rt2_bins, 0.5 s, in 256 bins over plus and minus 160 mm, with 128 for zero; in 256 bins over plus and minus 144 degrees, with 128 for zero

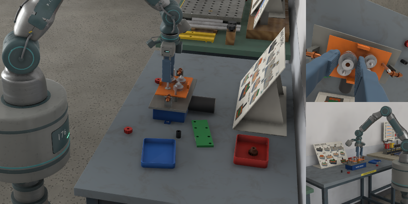R 492 263 146, -1 8 -100, -4 100 8, 37. Base. Camera 866 -1450 941, -22 86 -46, 97 25 2

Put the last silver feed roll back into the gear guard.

0 128 128 127 128 128 128 176 128 128 128
